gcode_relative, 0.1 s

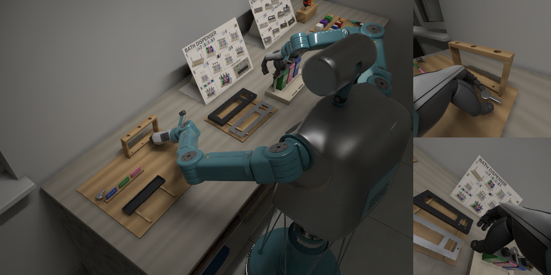R 519 -251 224, 0 0 -100, 100 -1 0, 35, tips 15 22 124, 24 72 125, 7 72 125. L 687 265 22, 59 -24 -77, -37 -93 0, 21, tips 15 -22 124, 16 -72 126, 6 -44 74. Base. Camera -261 823 1139, 52 -46 -72, -66 -75 1

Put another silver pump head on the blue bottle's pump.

T1 G91 G1 X0.0 Y0.0 Z0.0 A0.0 B0.0 C0.0 S35.4
T2 G91 G1 X0.0 Y0.0 Z0.0 A0.0 B0.0 C0.0 S16.7
T2 M100 (thumb) 0.2 -4.9 -0.1
T2 M100 (index) 0.1 5.2 0.0
